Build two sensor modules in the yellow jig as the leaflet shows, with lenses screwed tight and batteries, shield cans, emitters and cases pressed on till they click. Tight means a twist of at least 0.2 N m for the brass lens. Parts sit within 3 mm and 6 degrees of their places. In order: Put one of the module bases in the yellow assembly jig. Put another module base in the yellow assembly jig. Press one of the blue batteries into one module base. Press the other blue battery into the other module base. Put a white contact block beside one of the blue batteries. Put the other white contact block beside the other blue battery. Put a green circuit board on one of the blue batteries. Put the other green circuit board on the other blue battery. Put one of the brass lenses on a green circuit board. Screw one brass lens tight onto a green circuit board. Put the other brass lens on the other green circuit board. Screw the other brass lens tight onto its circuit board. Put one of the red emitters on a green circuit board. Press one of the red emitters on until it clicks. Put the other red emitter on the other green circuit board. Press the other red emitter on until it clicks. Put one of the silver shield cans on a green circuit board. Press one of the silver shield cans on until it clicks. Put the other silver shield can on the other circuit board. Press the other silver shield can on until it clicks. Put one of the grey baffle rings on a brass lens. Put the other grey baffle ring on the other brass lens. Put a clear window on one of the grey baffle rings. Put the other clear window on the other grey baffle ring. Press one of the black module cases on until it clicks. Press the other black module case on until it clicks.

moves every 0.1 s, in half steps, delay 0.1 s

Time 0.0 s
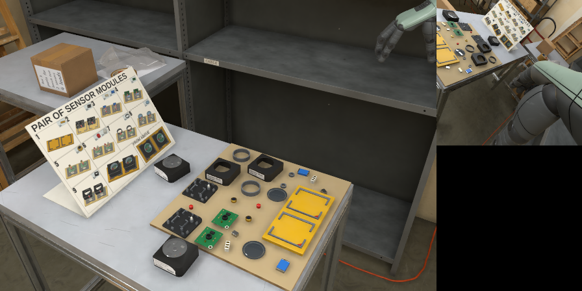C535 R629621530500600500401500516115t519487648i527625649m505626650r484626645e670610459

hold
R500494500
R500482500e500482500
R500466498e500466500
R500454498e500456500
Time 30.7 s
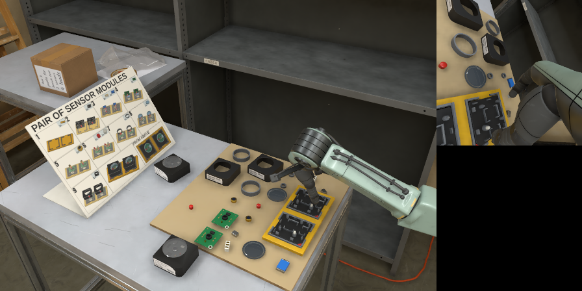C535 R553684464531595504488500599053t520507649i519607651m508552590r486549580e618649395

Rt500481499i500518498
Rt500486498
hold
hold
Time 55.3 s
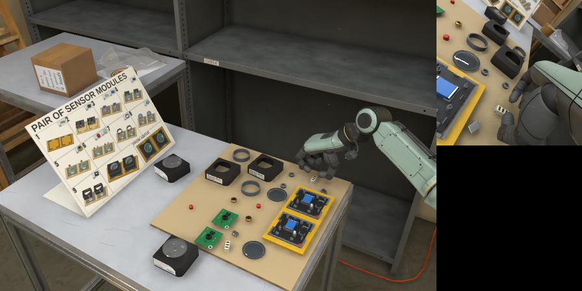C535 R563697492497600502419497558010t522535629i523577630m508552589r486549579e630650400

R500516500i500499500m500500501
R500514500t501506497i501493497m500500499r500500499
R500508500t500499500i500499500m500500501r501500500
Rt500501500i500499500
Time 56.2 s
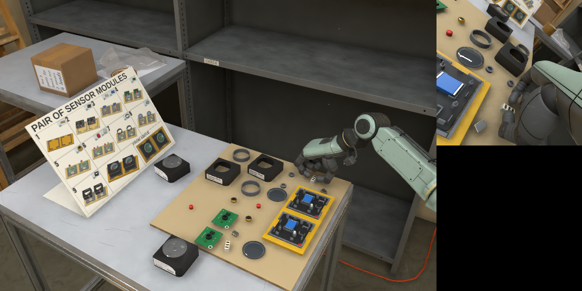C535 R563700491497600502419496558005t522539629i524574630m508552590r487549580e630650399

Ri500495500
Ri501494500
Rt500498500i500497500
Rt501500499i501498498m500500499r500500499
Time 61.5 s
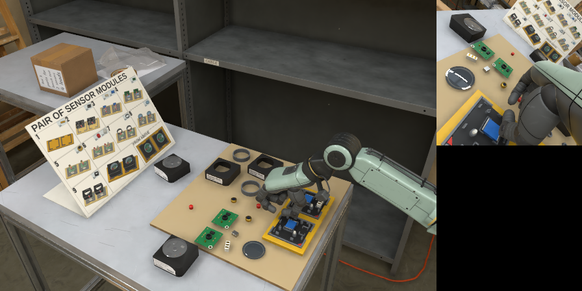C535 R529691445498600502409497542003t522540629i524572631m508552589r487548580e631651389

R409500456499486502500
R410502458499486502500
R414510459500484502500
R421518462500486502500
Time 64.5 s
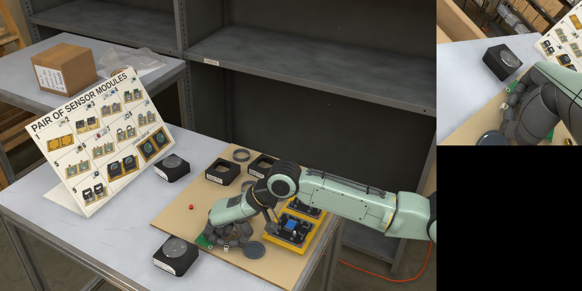C535 R496700428497600501403497523000t522542628i525568630m508553587r487548578e609647396

Rt501506498i501495498m500500496r500500497
Rm500500496r500500497
Rt501506497i501494497m500500496r500501497
hold
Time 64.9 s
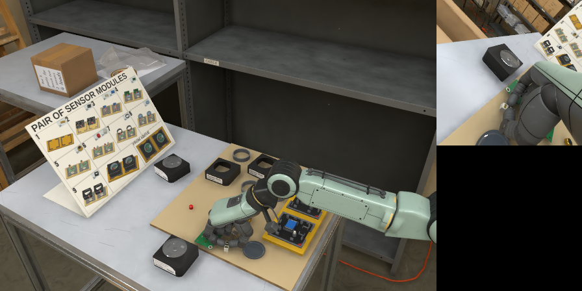C535 R496700428497600501403497523000t522543628i525568631m508553582r487548573e609647396

R500496498m500500496r500501497
R500488500
R507472502500502500500m500501497r500501497
R519456504500504500500
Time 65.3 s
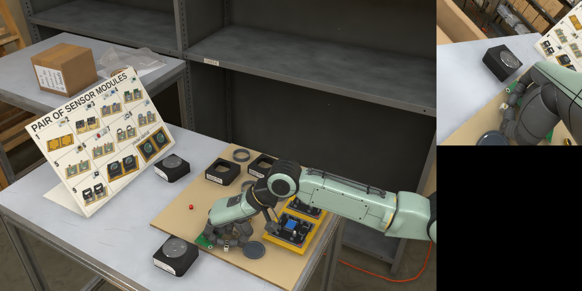C535 R496699428497600501403497523000t522543628i525568631m508553578r487550570e609647396

R543454508500510500500
R571464514500516500500r500501499
R591480517500520500500
R599492517500522498500
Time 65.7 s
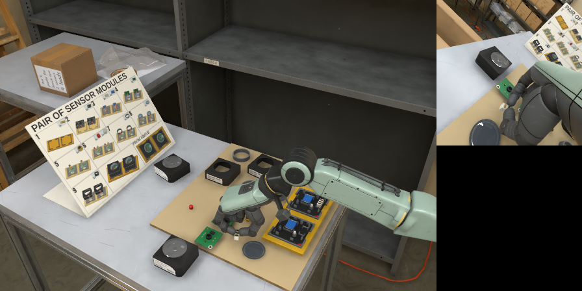C535 R506690430496600501405496530000t522543628i525568631m508554576r487551568e617649394

R601500519500524498500
R602502521501524498500
R597502520501524498500
R595502518500522498500
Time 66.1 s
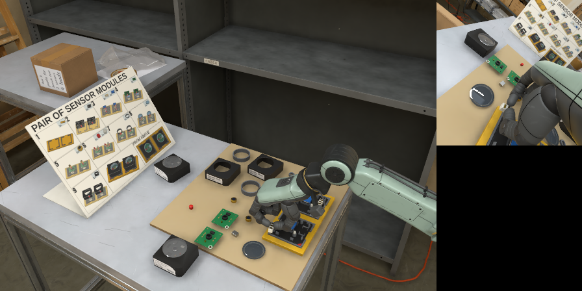C535 R530689434496600502413496548000t522543628i525568631m508554576r486551567e639652385

R579506514500518498500
R554514510501512498500
R528520506501508498500
R509520504
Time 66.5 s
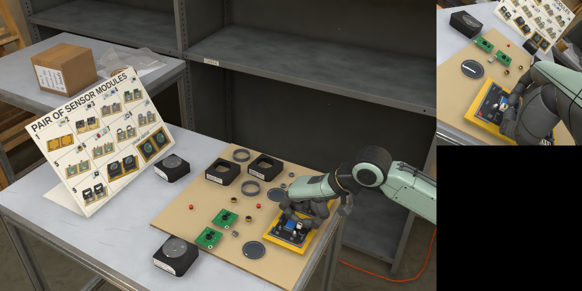C535 R545690436497600502418496558000t522543628i525568631m508554576r486551567e647651380

R500516502
hold
hold
hold
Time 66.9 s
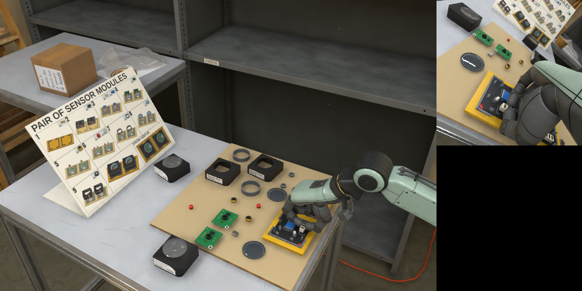C535 R546693437498600502419497559000t522543628i525568631m508554576r486551567e648651379

hold
R502502500500496500500
R502506500500492500500
R502508501
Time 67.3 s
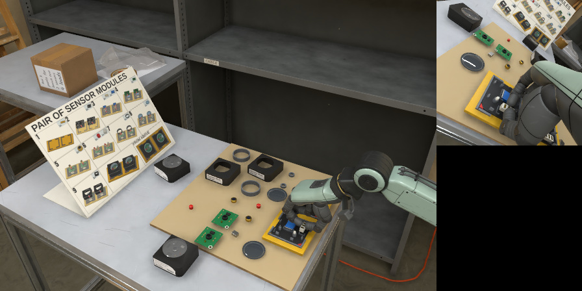C535 R546693437498600502419497558000t522543628i525568631m508554576r486551567e648651379

R502510500
R502510500
R500510500
hold
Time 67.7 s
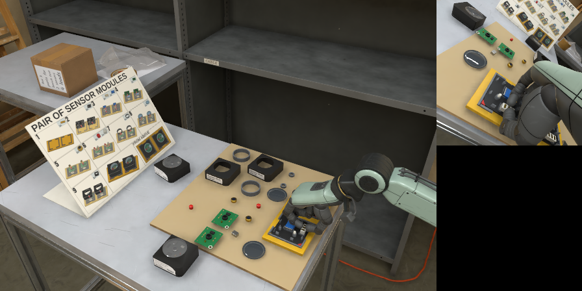C535 R546695437497600502417497556000t522543628i525568631m508554576r486551567e649651379

hold
Rt501504498i500495498
R501500498t500501499i500498499
Rt500499500i500501500
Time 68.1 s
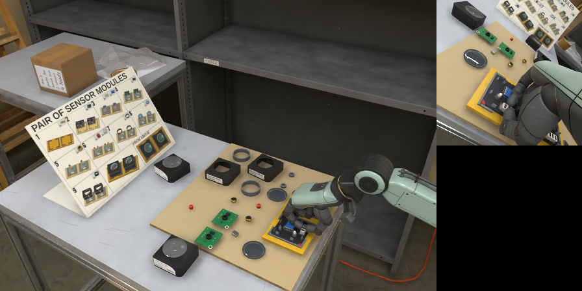C535 R546696437497600502417497556000t522543628i524568631m508554576r486551567e649651379

R502498500
R502490500t500498500i500501500
R498480500i500501500
R484478504t500497500i500504500m500499504r500499504
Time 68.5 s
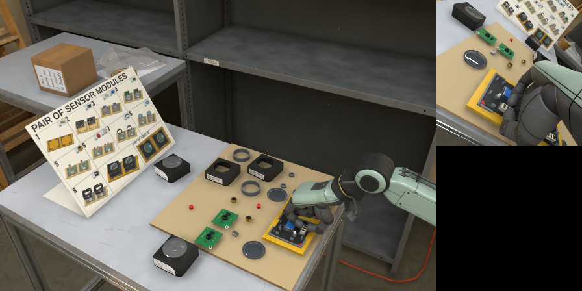C535 R547694437497600502417497556001t522542628i525569631m508554576r486551567e649651378

R467482510t500499501m500499508r500497507
R441490520500498500500m500498509r500498509
R418496528i499501500m500500507r500499507
R405500531500498500500m500500505r500500505
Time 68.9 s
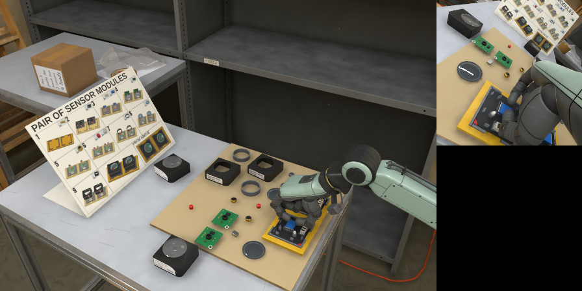C535 R537691440497600502417496556003t522540629i525573631m508552585r487549575e642651383

R399500533
R399498533500498502500m500500502r500500502
R401498532500498502500
R405504531500498502500m500500501
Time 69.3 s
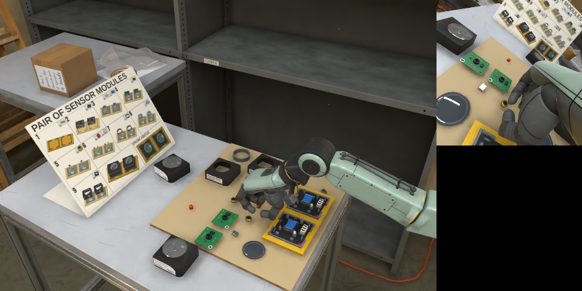C535 R515691448498600502416497554003t522540629i524573631m508552589r487549579e622650394

R412510530500498502500
R433516522500498502500
R458516514
R483510506
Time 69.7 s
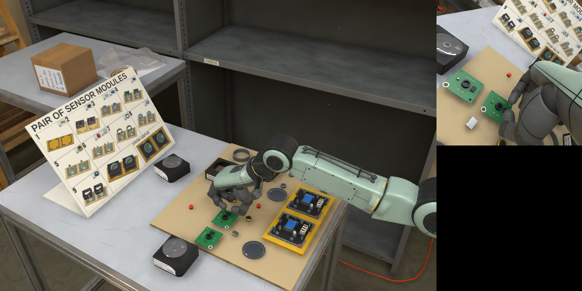C535 R498694454498600502415498553003t522540629i524573631m508552589r487549580e605645402

hold
hold
hold
R496506493t500498500i500501500
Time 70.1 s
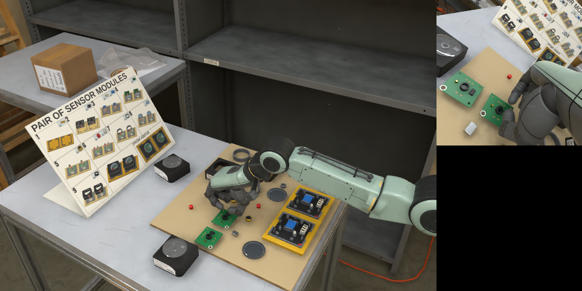C535 R497695454497600502415497553003t522540629i524573631m508552589r487549580e603645403

R492508485t500496500i499503500
R493504489
R497502497i500502500
R500506500
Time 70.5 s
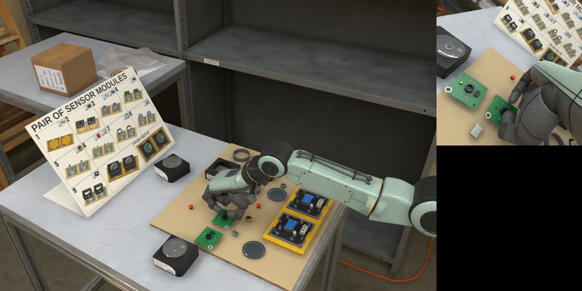C535 R495696452497600502415496553008t522537629i523576631m508552589r487549580e603645402

R502514500
R500516500
R500514500
R500508500
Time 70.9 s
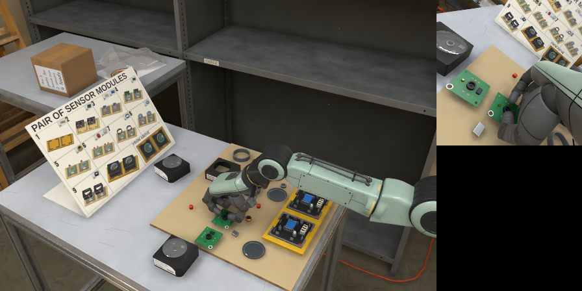C535 R495698452497600502415497553008t522537629i524576631m508552589r487549580e603645402

hold
hold
Rt500502500i500498500
Rt500505500i500495500
Ri500495500
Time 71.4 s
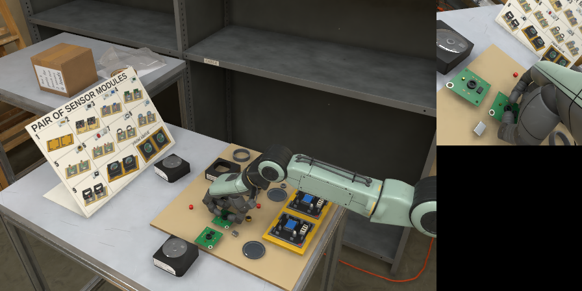C535 R496699452497600502415496553007t522538629i524575631m508552589r487549580e603645402

Ri501495500
Rt500497500i500499500
Rt500499499i500498499r500500499
Rt501502498i501497498m500500497r500500497
Rt501504498i501495498m500500496r500500496
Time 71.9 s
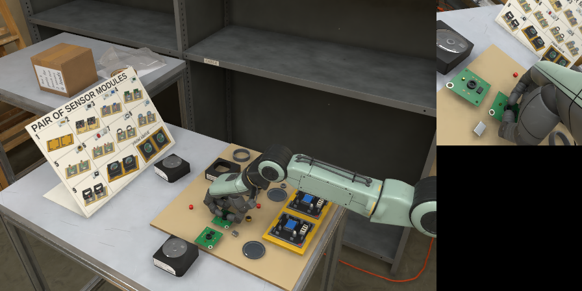C535 R496699452497600502415496553004t522539629i524571631m508552589r487549580e603645402

Rm500500496
Rm500500496r500500497
Rr500501497
Rt500504499m500500497r500501497
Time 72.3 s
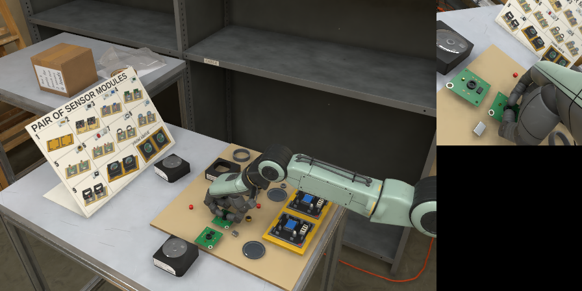C535 R496699452497600502415496553002t522540628i525569630m508552584r487549575e603645402

R500500500t500505499i500496499m500500497r500501497
R502494500i501495498m500500497r500501497
R508484498t501506498i501494497m500500497r500501497
R525470494
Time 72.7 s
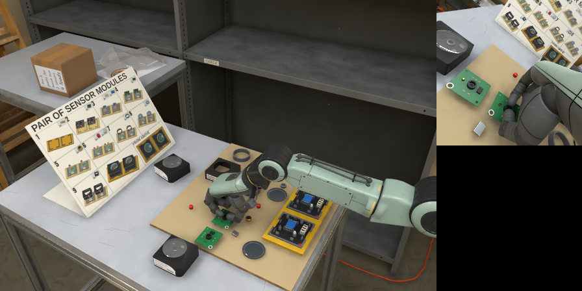C535 R496699452497600502415497553001t522540629i524569631m508552580r487550571e603645402

R545460489t501507497m500501497r500501498
R568464485
R584474482
R592488480
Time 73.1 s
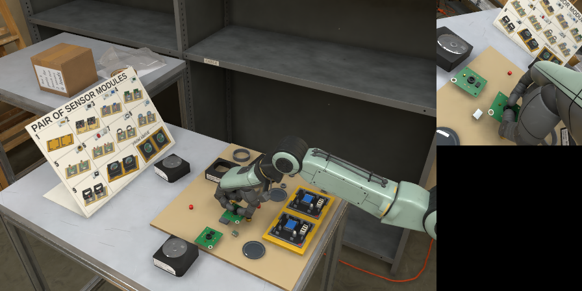C535 R505691450497600502415496553002t522540629i524569631m508553577r486551568e612648398

R592498480
R592502480
R588502481
R574502482
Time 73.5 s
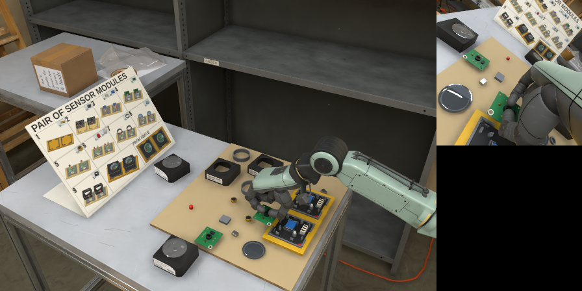C535 R525690445496600502415496553002t522540629i524569631m508553577r486551568e629651390

R556504486
R531508492
R512512499
hold
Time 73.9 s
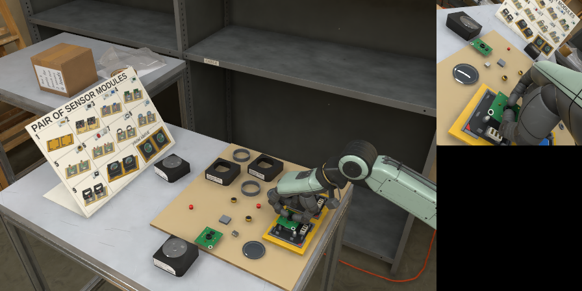C535 R538690442496600502415496553002t522540629i524569631m508553577r486551568e640651384

R500502500
hold
hold
R502504500500496500500
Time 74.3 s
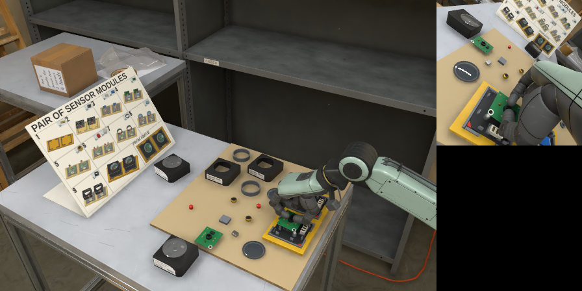C535 R538691442497600502415496553002t522540629i524569631m508553577r486551568e640651384

R502506501500492500500
R500506502
R500504500
R500506500
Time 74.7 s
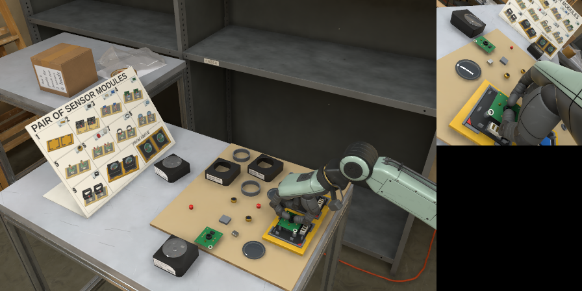C535 R539693442497600502414496550002t522540629i524569631m508553577r486551568e640651384

R500508500
R500510500
R500510500
hold
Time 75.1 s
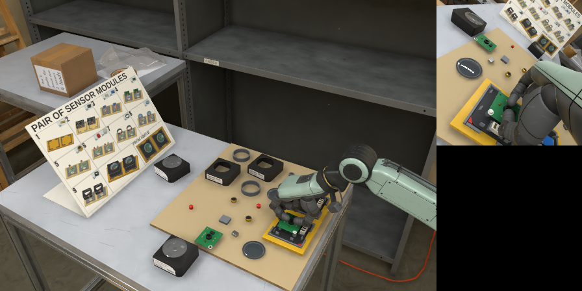C535 R539694442497600502414497550002t522540629i524569631m508553577r486551568e640651384

hold
Rt500505498i501495498m500501499r500500499
R501500498t500502499i500498499m500500499
Rt500499500i500501500m500499500r500500501
R502498500m500499501r500500501
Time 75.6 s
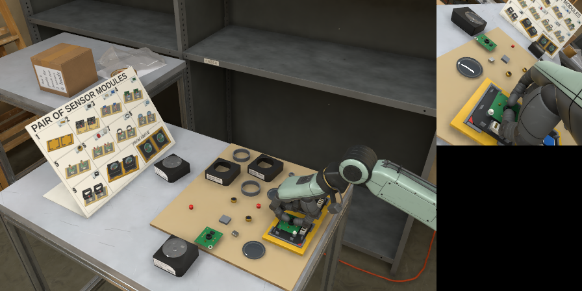C535 R539694442497600502414496550002t522541628i524569631m508554576r486551567e640651383

R502490500t500498500i500501500
R498482499t500498500i500501500
R483482498t500497500i499503500
R467486498t500498500i499504500m500500505r500498504
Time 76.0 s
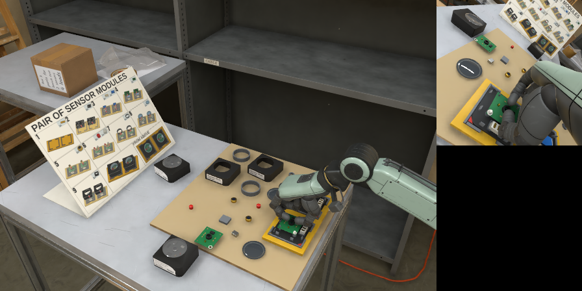C535 R539692442497600502414496550004t522539628i524571631m508553577r486551569e640651383

R439494494t500499500m500500507r500497507
R412498493500502500500t500501500m500499508r500498508
R399500492m500500507r500499506
R397500490500502500500m500500505r500500504
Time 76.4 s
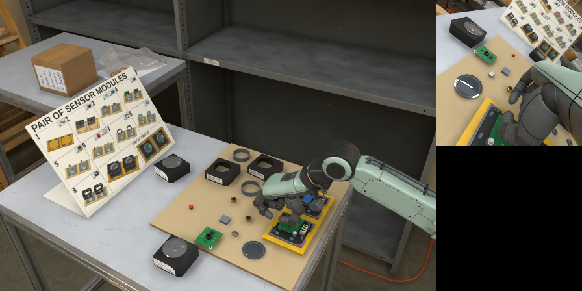C535 R523691440497600502414497551006t522538628i524575631m508552585r487549576e626651391

R395498491
R395498491500502502500m500500502
R399506490r500500501
R407514490500502502500
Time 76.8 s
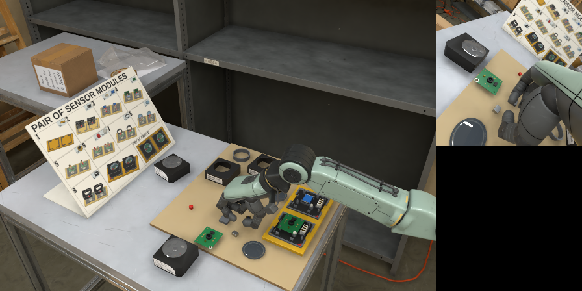C535 R502691439498600502415497552006t522538628i524575631m508552589r487549579e611648396

R430516492500502502500
R456516496
R482512500
hold
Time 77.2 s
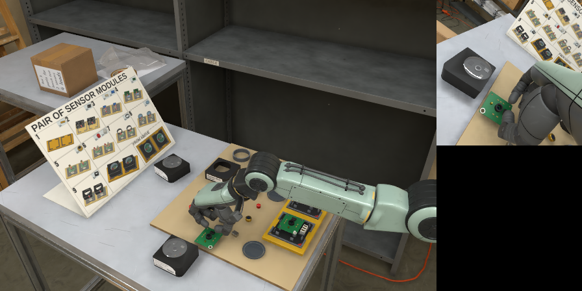C535 R486694437498600502415497553006t522538628i524575631m508552589r487549580e598643398

hold
hold
R496504493t500498500i500502499
R490510486
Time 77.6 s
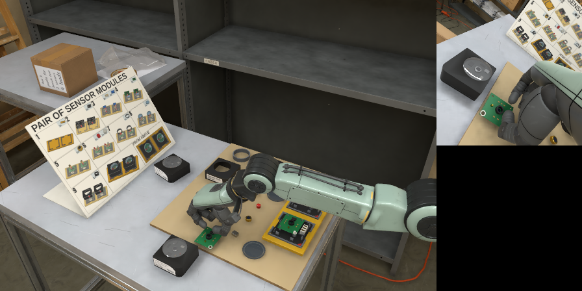C535 R486695437497600502415497553006t522538628i524575631m508552589r487549580e597643398

R493512489
R497514497
R500516500
R500514500
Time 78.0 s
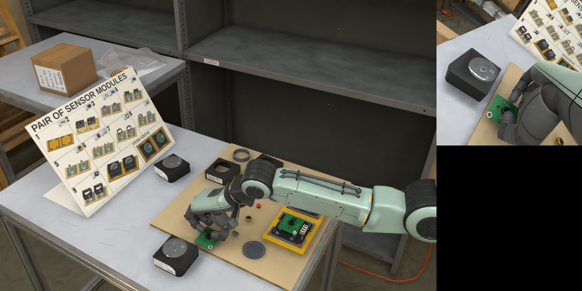C535 R485697435497600502415497553009t522537628i524577630m508552590r487549580e597643398

R500508500
hold
hold
Rt500501500i500499500
